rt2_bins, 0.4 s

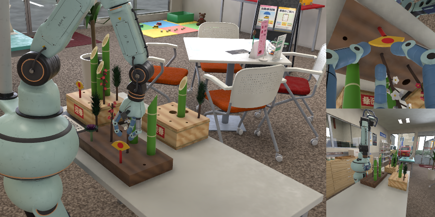R 217 -211 183, -12 18 -98, -5 98 19, 33, tips 0 -25 147, 21 12 146, -21 12 146. Base. Camera -543 -1326 862, 59 71 -39, 78 -63 4

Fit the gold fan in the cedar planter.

0 127 129 124 127 127 130 196 128 128 128 128 128 128 128 128 128 128 128 128
